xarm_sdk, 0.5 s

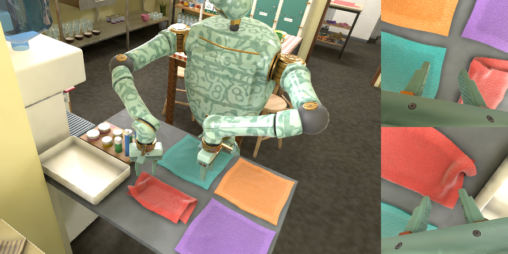R 538 -73 72, 0 1 -100, 65 -76 -1, 47. L 425 118 89, 0 0 -100, 100 0 0, 49. Base. Camera 1133 364 816, -74 -35 -58, -49 86 11
right.set_servo_cartesian([538.1, -73.1, 71.8, -179.6, -0.7, 40.2])
right.set_gripper_position(366)
left.set_servo_cartesian([424.6, 118.0, 89.4, -179.9, 0.0, 90.2])
left.set_gripper_position(380)
base.move(0.0, 0.0, 0.0)

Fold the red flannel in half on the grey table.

right.set_servo_cartesian([529.9, -74.5, 75.2, -181.2, -1.0, 57.3])
left.set_servo_cartesian([455.8, 111.5, 85.9, -181.6, 0.2, 89.7])
